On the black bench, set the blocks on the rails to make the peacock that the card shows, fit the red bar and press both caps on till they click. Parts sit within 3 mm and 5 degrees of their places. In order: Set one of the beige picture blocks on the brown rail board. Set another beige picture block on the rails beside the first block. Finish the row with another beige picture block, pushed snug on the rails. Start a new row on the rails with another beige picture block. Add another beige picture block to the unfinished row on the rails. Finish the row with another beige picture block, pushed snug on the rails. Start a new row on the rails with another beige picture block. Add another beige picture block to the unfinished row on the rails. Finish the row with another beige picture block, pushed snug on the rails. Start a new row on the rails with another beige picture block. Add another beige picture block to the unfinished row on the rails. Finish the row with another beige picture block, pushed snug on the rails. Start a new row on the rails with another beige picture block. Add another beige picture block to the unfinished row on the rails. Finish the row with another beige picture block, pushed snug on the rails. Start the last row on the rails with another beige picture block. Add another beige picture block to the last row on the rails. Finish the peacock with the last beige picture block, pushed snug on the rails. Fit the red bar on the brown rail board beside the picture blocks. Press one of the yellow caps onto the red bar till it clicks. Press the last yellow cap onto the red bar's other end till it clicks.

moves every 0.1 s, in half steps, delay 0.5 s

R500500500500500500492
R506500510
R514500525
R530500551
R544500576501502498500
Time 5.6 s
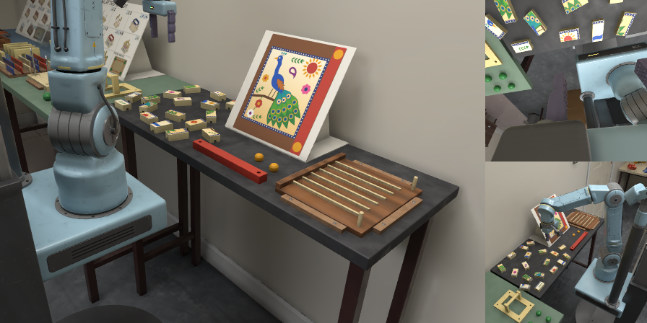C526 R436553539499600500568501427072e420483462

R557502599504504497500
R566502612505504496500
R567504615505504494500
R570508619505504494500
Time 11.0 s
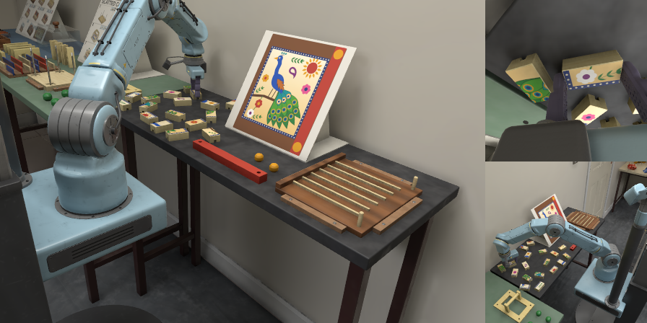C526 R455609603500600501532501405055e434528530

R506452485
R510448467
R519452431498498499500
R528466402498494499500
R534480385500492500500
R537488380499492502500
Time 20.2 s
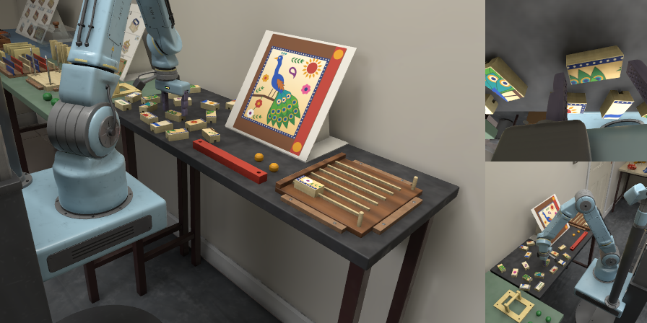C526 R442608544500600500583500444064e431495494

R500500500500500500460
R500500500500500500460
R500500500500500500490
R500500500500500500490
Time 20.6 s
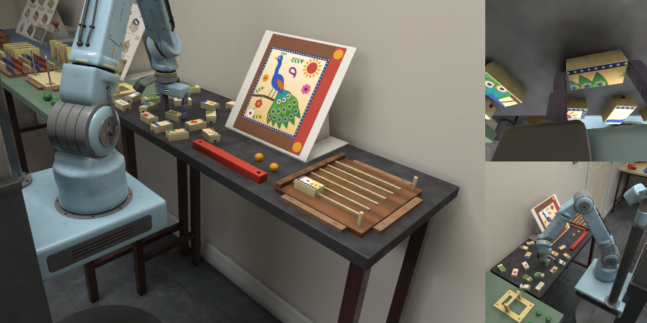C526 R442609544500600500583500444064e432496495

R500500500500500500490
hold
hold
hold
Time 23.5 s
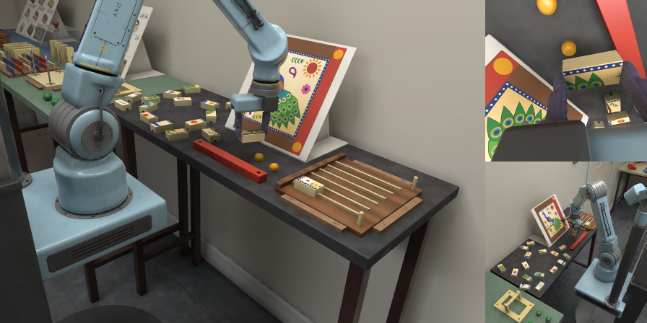C526 R512595473500600500404500473055e450491471

R572504391498558499500
R572508400499542497500
R563510413501522498500
R553514433
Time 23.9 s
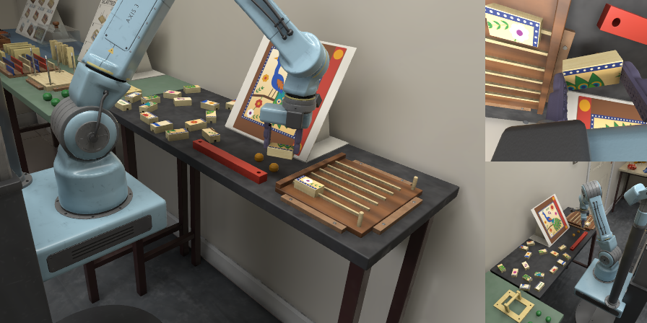C526 R529595448500600501408499540055e464497471

R533520461498500499500
R516522481
R505514496
hold
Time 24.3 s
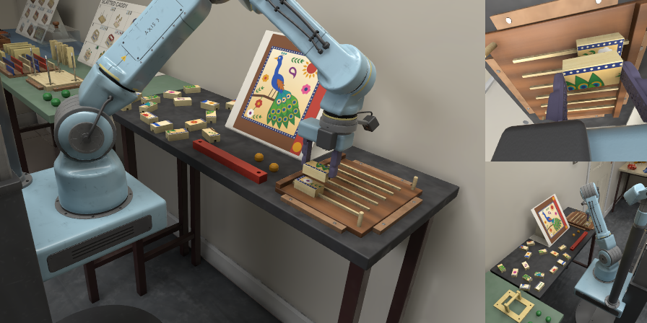C526 R544596425500600501431500573055e481508466

hold
R504502502503500499500
R506506501
R504512500
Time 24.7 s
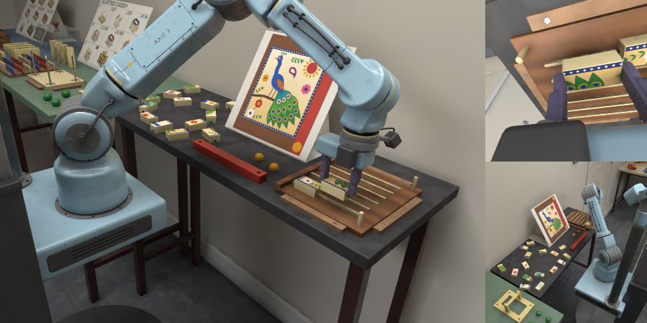C526 R551600418500600500432500573055e490515460

R502514501501500498500
R500516500
R500516500
R501516503
R499514502
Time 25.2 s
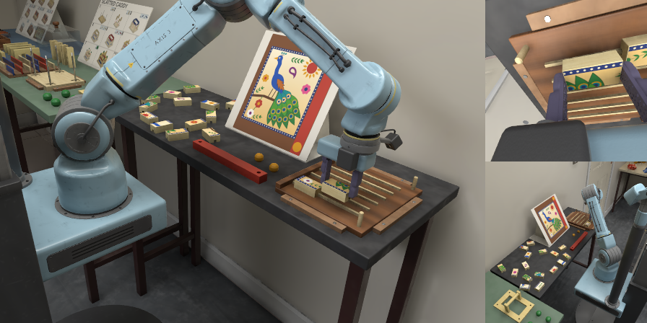C526 R551600418501600501432500573055e491516459

R495508504
R492504507
R490502511
R492502512500500500510
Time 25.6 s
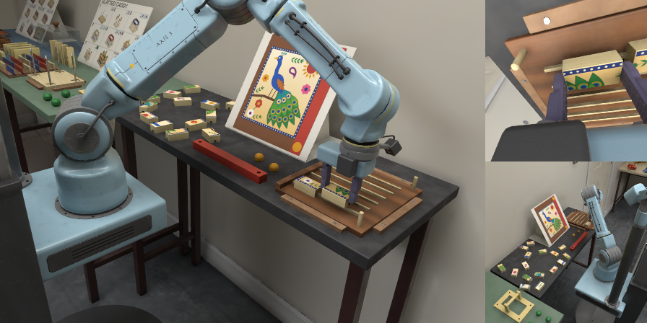C526 R552604418502600502432500573055e492517459

R495502506500500500503
hold
hold
hold
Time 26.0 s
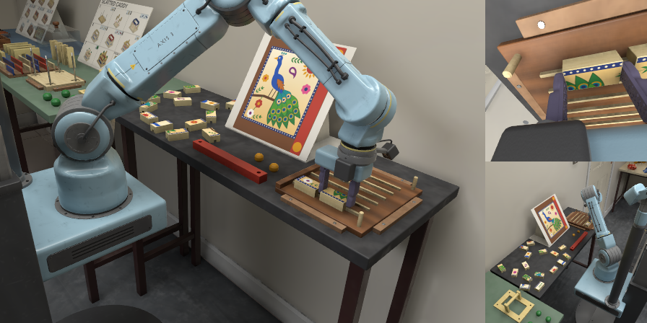C526 R551606419502600502432500573055e492517460

hold
hold
R499484502
R495468504
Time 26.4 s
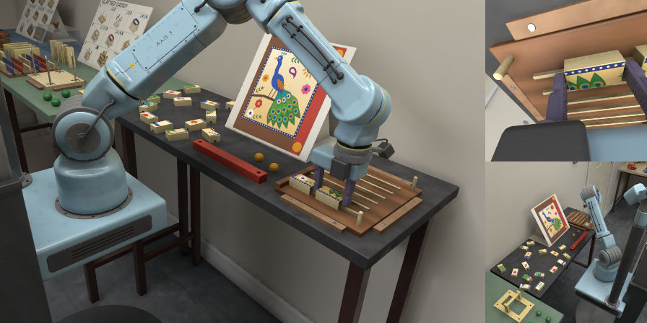C526 R550606420502600502432500573058e491516461

R478460520500496500500
R459468540500490500506
R435476566500480500500
R416484585499470502500
R406490596497462501500
R404496599496454503500
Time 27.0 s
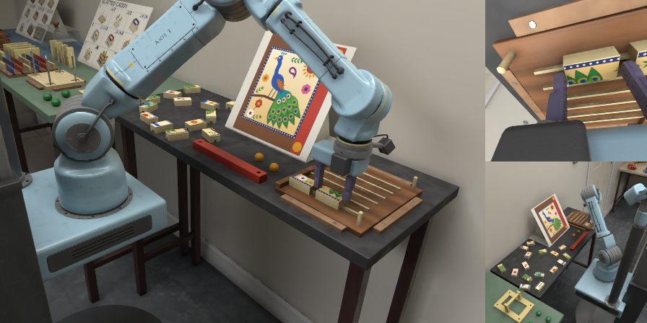C526 R549603420502600502432500573058e490515461

R405498602498448504500
R405500602499446502500
R402500603499444502500
R405498602499444502500
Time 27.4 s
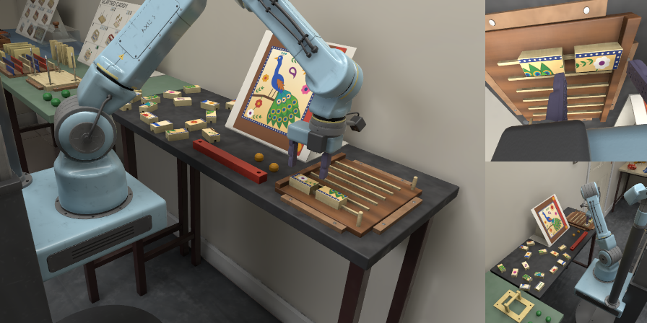C526 R536598433502600502422500563064e476504467

R404498604499442502500
R401500602500446500500
R399500601502450501500
R397500600501454503500
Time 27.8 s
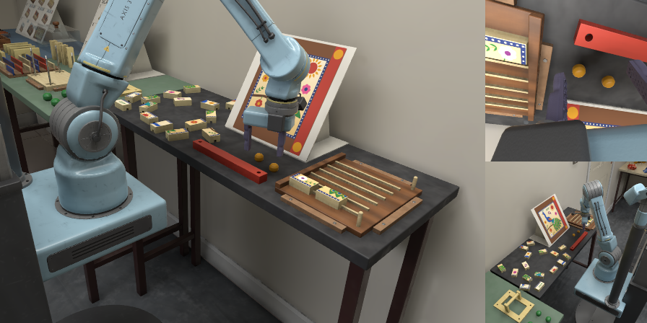C526 R515597455501600500405500530064e456493471

R397504600499460502500
R403508594500470500500
R414512580502482501500
R431516561502492501500
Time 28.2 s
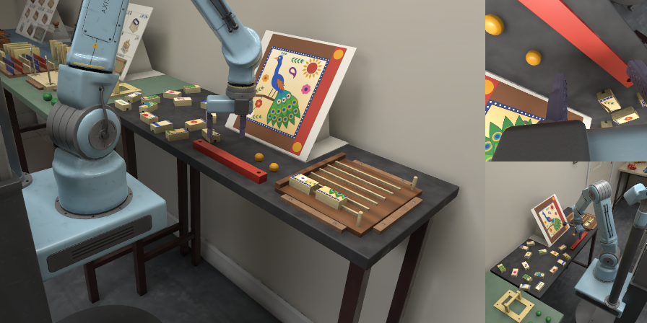C526 R494597477501600500401500488064e439487470

R457524541
R479526519
R495516506
hold
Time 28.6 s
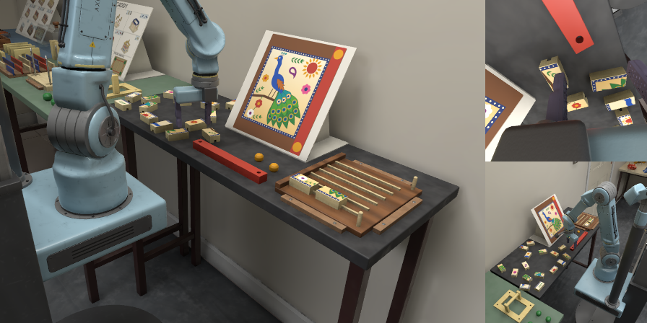C526 R472598498500600499409500459064e429485469

hold
R501514503
R501528503
R501532503
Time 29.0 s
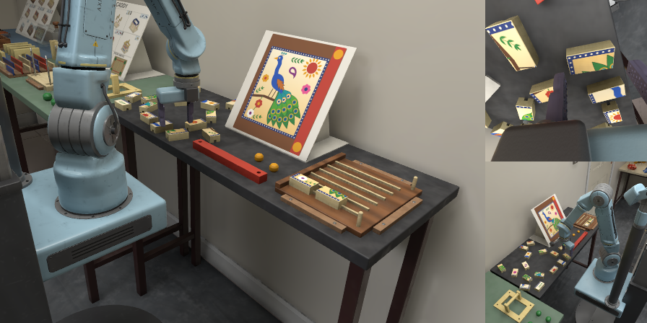C526 R462603507500600500410500456064e427487474

R501526498
R501516498
R500506500
hold
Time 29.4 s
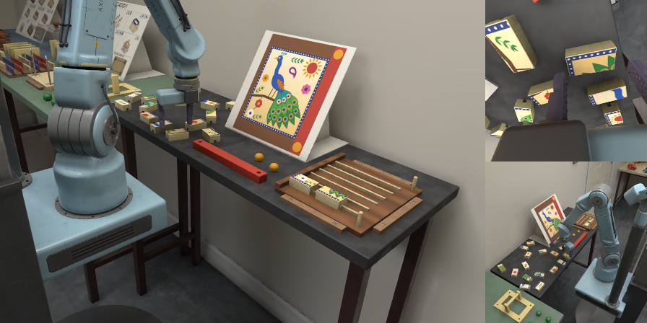C526 R461604508500600500410500456064e427487476

R500498500500500500460
R500500500500500500460
R500500500500500500460
R500500500500500500460
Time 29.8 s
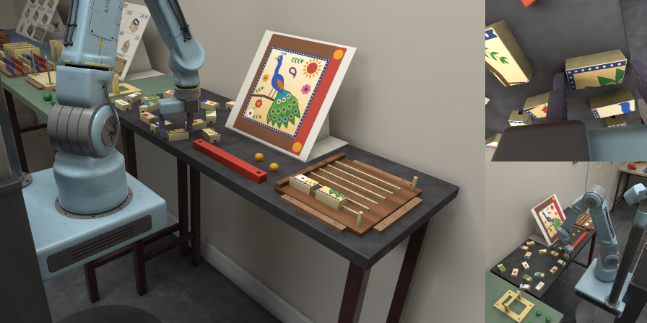C526 R462610508500600500410500456064e430489482

R500500500500500500490
R500500500500500500490
R500500500500500500490
hold
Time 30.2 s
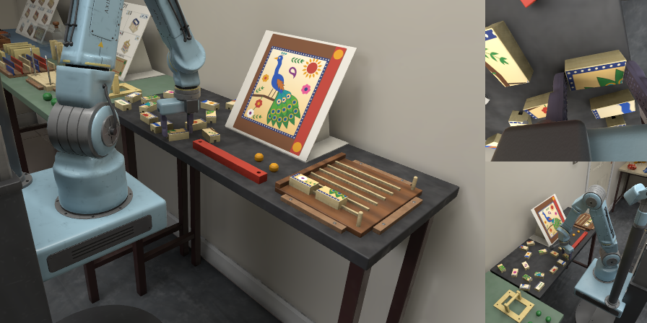C526 R462610508500600500410500456056e430489482

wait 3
R500484500
R503466499
R512452490500502500500
R528446476500504500500
R552452450500512500500
R578464427500520500500
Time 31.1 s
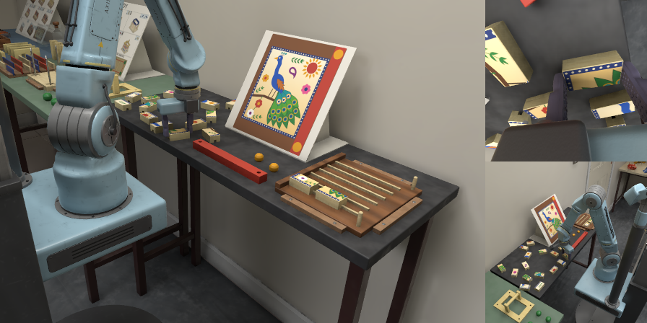C526 R462610508500600500410500456055e430489482

R592480412498528499500
R597490406498534499500
R597498403498538499500
R598500402500542500500
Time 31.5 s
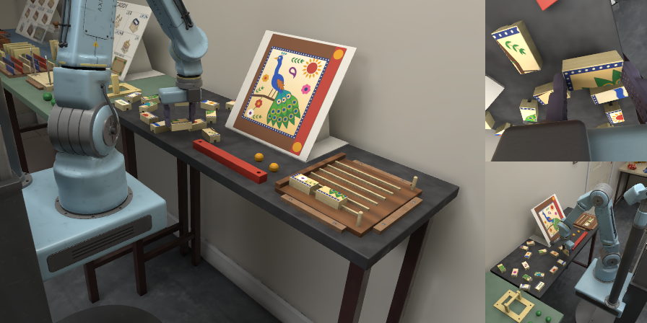C526 R464601505500600500410500457055e427486472

R596502401500544500500
R595502403498546499500
R596502401498548499500
R593502402498548499500
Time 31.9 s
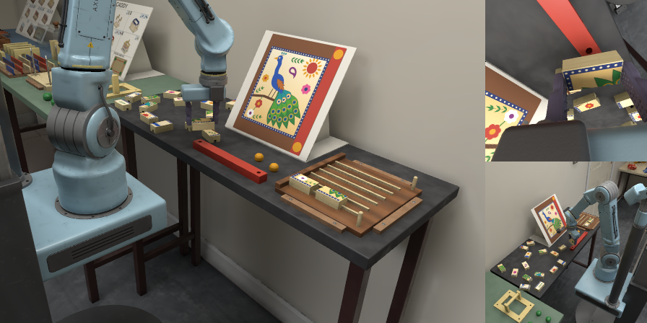C526 R482595488500600500403500475055e432485466

R590502402501546498500
R590500402501546498500
R589500404501544498500
R589502406501540498500
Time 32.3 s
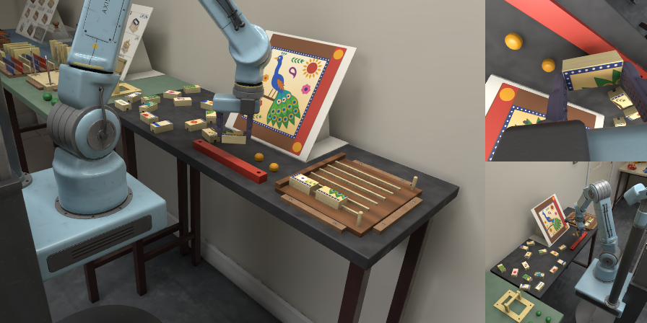C526 R503595467499600500400499508055e445489470

R589502406501536498500
R590504407501534498500
R588506412501526498500
R587508414498520499500
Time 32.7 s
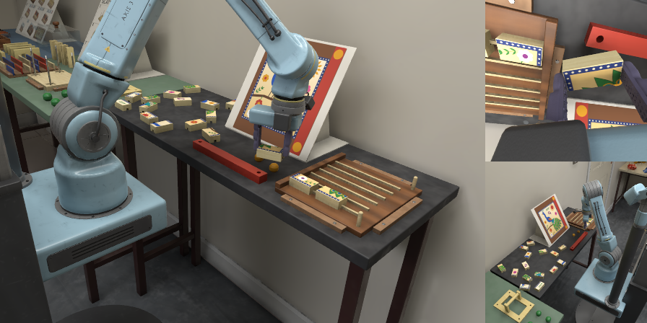C526 R523595446500600501409500542055e463497470

R575510428498510499500
R560514448
R539516468501500498500
R519520485
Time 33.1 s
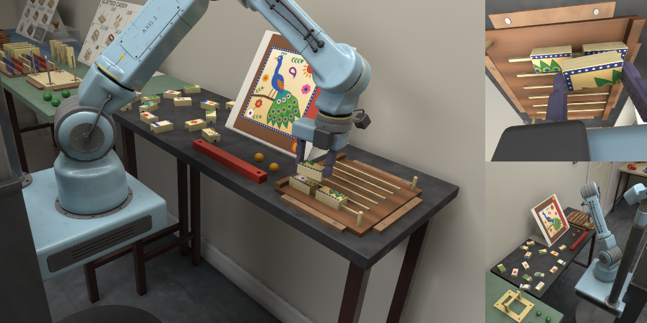C526 R543595426500600501425499566055e482508464

R507512495
hold
hold
R499500502
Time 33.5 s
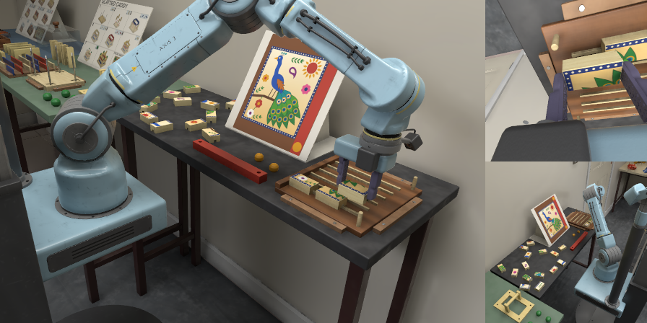C526 R559597409500600501431500573055e496521454

hold
hold
R498508499
R497518501
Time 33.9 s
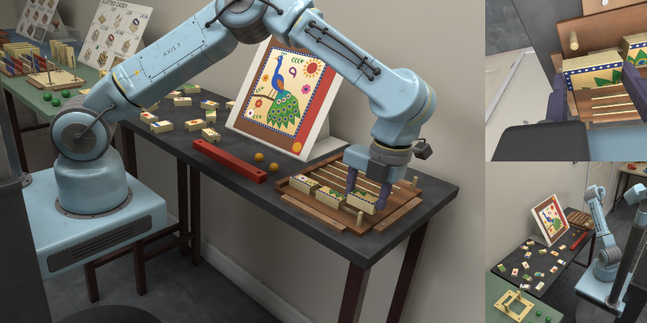C526 R562600407501600501431500573055e499524452

R499522502
R499518502
R500514500
R499512502
R495510504
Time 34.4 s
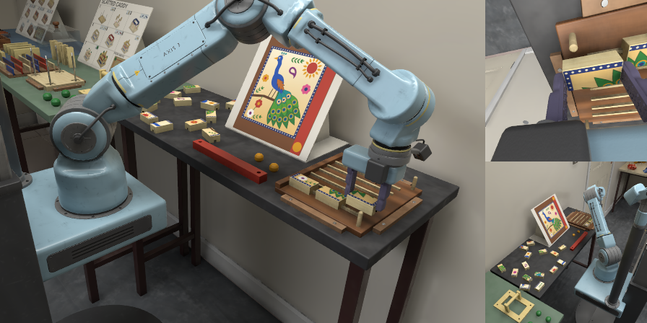C526 R561601407501600501431500573055e499524452

R491506509
R492502512
R493502510500500500510
R495500504500500500503
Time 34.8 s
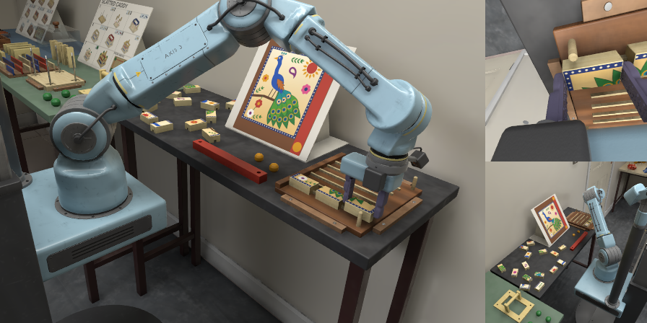C526 R561605408501600501431500573055e500525452

R497500501
hold
hold
hold
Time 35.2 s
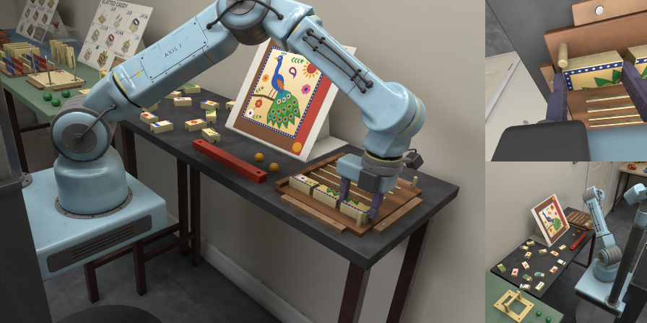C526 R560606410501600501431500573055e499525454

hold
R500500500508500506500
R500500500514500512500
R500500500519500516500
R499498502520500519500
R495500504513500514500
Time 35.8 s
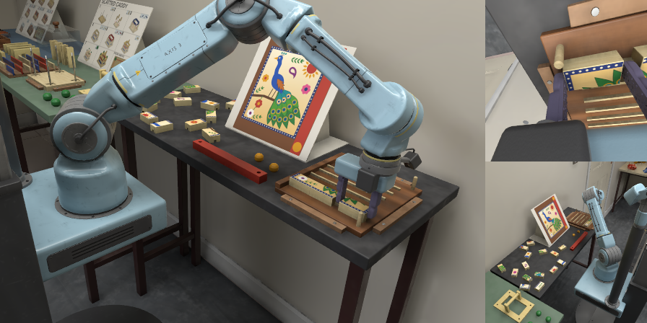C526 R559606410501600501431500573058e499524454

R491500509506500505500
R489500512
R490500511
R493500510
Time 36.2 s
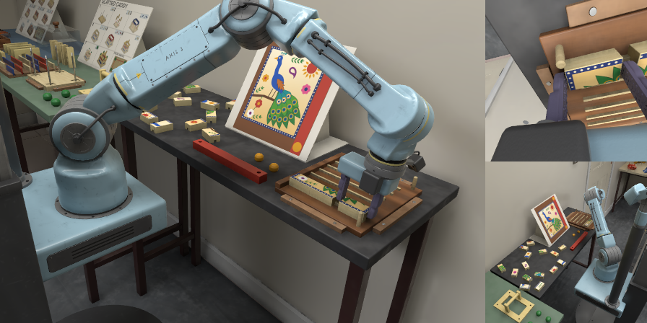C526 R559606410494599510432488572058e501527449

R495500506
hold
hold
R504500497
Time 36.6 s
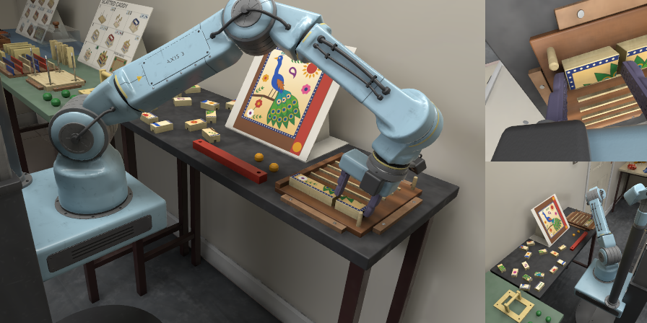C526 R558606411487598516433479571058e502528447

R505498496
R505486496
R499472502
R486466520500498500500
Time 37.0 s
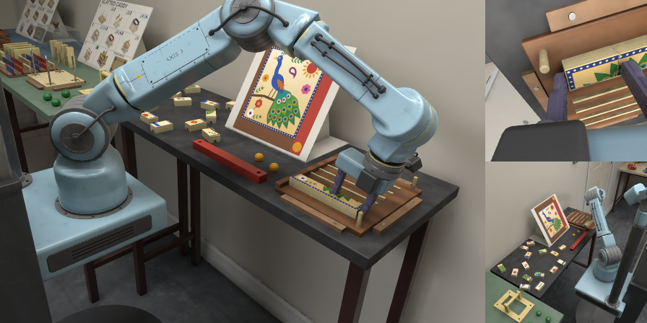C526 R556606413487598516433480571058e501527448

R468470540500494500506
R450478567500486500500
R436484586500478500500
R428490600495468497500
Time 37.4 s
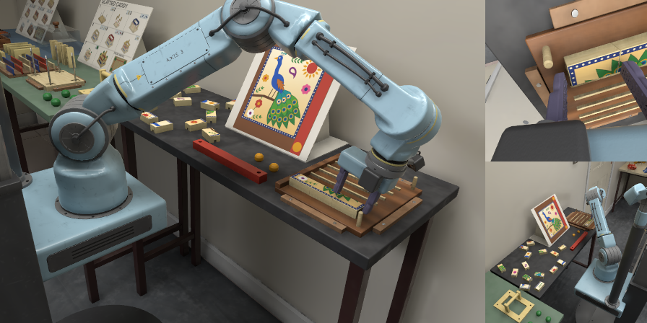C526 R557604412487598516433480571058e501527447

R427496602491462491500e418434564
R427498607488456485500e407434558
R431498604489452483500
R428498609490450484500
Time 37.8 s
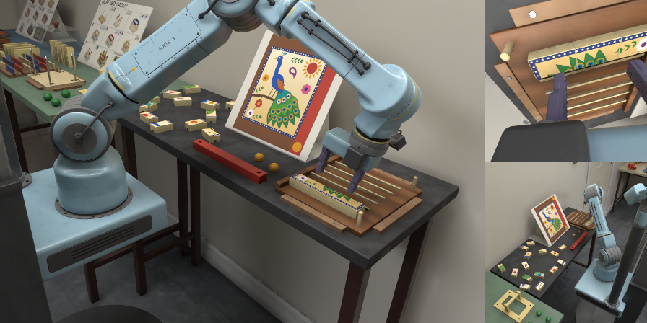C526 R549598423487598515427480566064e495519454

R426498613494448486500
R425498612497446492500
R423500611501446498500
R420500612500446500500
